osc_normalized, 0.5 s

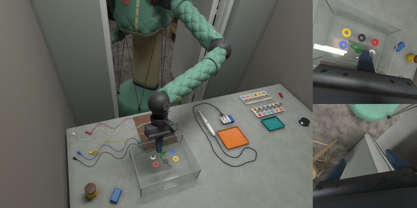R 306 -159 674, 13 10 -99, -18 98 8, 110. L 974 563 933, 37 22 -90, 72 -68 12, 0. Camera 1409 685 1678, -65 -23 -72, -39 92 6

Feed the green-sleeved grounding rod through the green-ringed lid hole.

[0.000, 0.003, 0.001, 0.000, 0.000, -0.001, -1.00, -0.022, 0.077, -0.081, 0.123, 0.086, 0.055, 1.00]
